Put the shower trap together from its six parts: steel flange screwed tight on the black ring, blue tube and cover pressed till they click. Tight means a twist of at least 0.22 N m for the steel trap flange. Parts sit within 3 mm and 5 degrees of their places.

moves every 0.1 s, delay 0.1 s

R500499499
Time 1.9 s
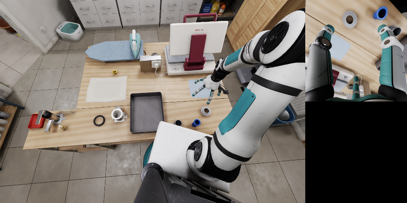C565 R588687356500600500404500527158t500410647i585472647m553573647r447573647l415472647e568542299 E517565

B497503500
B488510500
B478519500
B471524500
R497498497 B471525500
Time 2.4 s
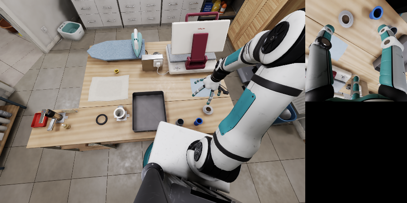C565 R587687356500600500404500527158t500410647i585472647m553573647r447573647l415472647e568542299 E517565

B476520500
B486512500
hold
hold
hold
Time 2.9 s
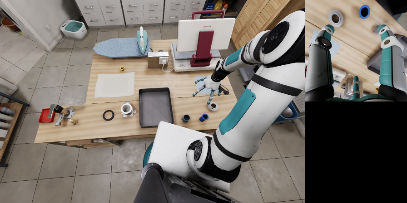C565 R589686357500600500404500528158t500410647i585472647m553573647r447573647l415472647e569542299 E517565

hold
hold
hold
hold
hold
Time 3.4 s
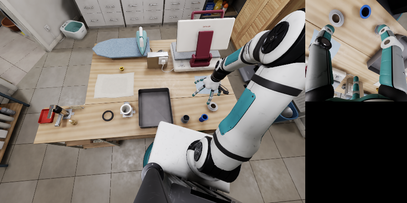C565 R588687356500600500404500527158t500410647i585472647m553573647r447573647l415472647e568542299 E517565

R496505493t500502500i498501500m499499500r501499500l502501500
R491512486t500505500i495502500m497496500r503496500l505502500
R486519479t500508500i492503500m495493500r505493500l508503500
R482524475t500510500i491503500m494492500r506492500l509503500
R479527471t500510500i490503500m494492500r506492500l510503500
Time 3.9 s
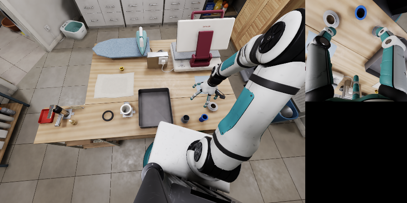C565 R584693350500600500404500528150t500417647i579475647m549567647r451567647l421475647e568543300 E517565

R478529469t500508500i490503500m494492500r506492500l510503500
R478530469t500506500i490503500m494491500r506491500l510503500
R478530469t500505500i490503500m494491500r506491500l510503500
R478530469t500506500i490503500m494491500r506491500l510503500
R479529469t500507500i490503500m494491500r506491500l510503500
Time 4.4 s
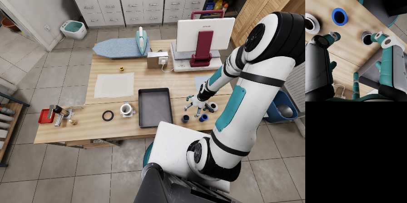C565 R572710334500600500404500528121t500429647i564479647m540554647r460554647l436479647e566548307 E517565

R482528473t500508500i489503500m493491500r507491500l511503500
R486526480t500508500i489504500m493491500r507491500l511504500
R492521488t500508500i489504500m493491500r507491500l511504500
R497516494t500508500i495502500m497496500r503496500l505502500
R500508497t500508500i496501500m497496500r503496500l504501500
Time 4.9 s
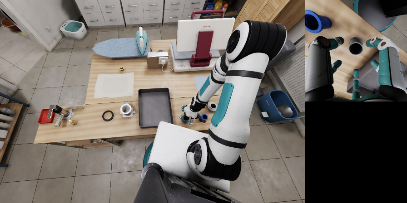C565 R564724323500600500404500527091t500441647i548484647m530541647r470541647l452484647e563558318 E517565

R501503499t500509500
R501500499t500505499i491503498m494492498r506492498l509503498
Rt500517496i474508492m484478492r516478492l526508492
Rt500502500i501500500m501501500r499501500l499500500
hold
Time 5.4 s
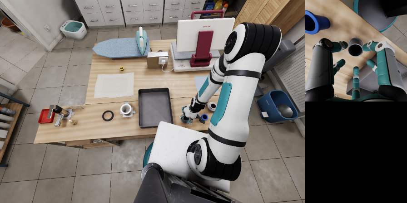C565 R564725323500600500404500527058t500457645i533489643m520527643r480527643l467489643e563561320 E517565

hold
hold
hold
hold
R501499498
R501498498
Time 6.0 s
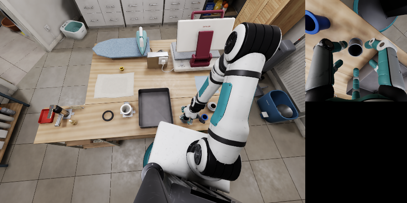C565 R564725323500600500404500527080t500452647i545485647m528539647r472539647l455485647e563561320 E517565

hold
hold
hold
R501509500t500504500i497501500m498497500r502497500l503501500
R501519501t500505500i495501500m497496500r503496500l505501500
R501522501t500502500i498501500m499498500r501498500l502501500
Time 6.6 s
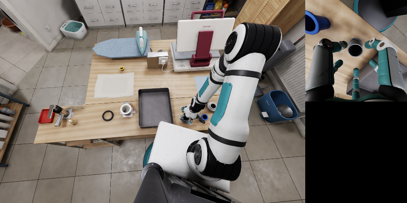C565 R564727323500600500404500527079t500452647i545485647m528538647r472538647l455485647e564562321 E517565

R501520500t500506498i491503498m495493498r505493498l509503498
R501516499t500502500i498501500m499499500r501499500l502501500
R501512498t500505499i494502499m496495499r504495499l506502499
R501506499t500499501i502499501m501502501r499502501l498499501
hold
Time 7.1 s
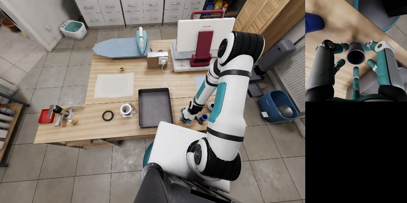C565 R564737324500600500404500527066t500459646i538488646m524533646r476533646l461488646e565572327 E517565

hold
Rm501501500
Rt500502500i498501500m499498500r501498500l502501500
Rt500505500i495502500m497496500r503496500l505502500
Rt500505500r503496500
Rt500505500i495502500m497496500r503496500l505502500
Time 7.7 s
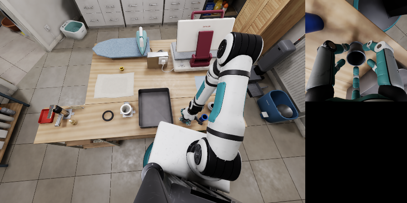C565 R564737324500600500404500527063t500461647i537488647m523532647r477532647l463488647e565573327 E517565

Rt500505500i495501500m497496500r503496500l505501500
Rt500505500i495501500m497496500r503496500l505501500
Rt500505500i495501500m497496500r503496500l505501500
Rt500505500i495502500m497496500r503496500l505502500
Rt500501499i498501499m499499499r501499499l502501499
Rt500506497i492503496m495493496r505493496l508503496
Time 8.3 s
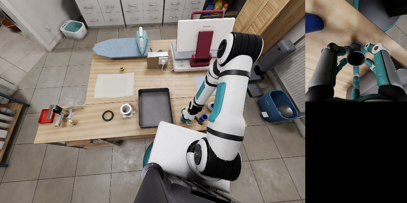C565 R564737324500600500404500527050t500468647i531490647m520527647r480527647l469490647e565573327 E517565

Rt500511495i485505493m491487493r509487493l515505493
Rt500513495i482506492m489484492r511484492l518506492
R500498499m489485493
R500488498
R501477498
R501465499
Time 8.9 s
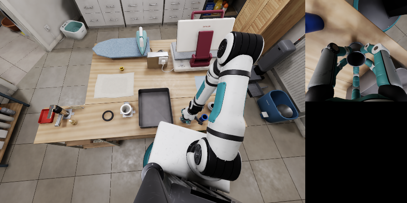C565 R564735323500600500404500527047t500469646i530490646m519526646r481526646l470490646e565571326 E517565

R499457499
R493454500
R485457501
R469470503
R455483505
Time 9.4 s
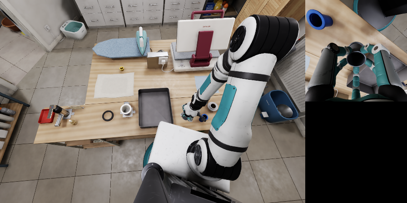C565 R561714324500600500404500528047t500469646i530490646m519526646r481526646l470490646e559550311 E517565

R448493506
R447498506
R447500506
R447499506
R446499506
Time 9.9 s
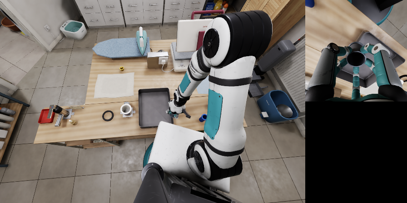C565 R534709327501600500404501527047t500469646i530490646m519526646r481526646l470490646e539547307 E517565

R446500506
R446500506
R446500506
R446500506
R447500506
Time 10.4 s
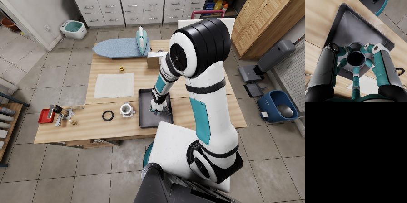C565 R505709331501600500404501527047t500469646i530490646m519526646r481526646l470490646e521550303 E517565

R447499506
R447499506
R447499506
R447499506
R448499506
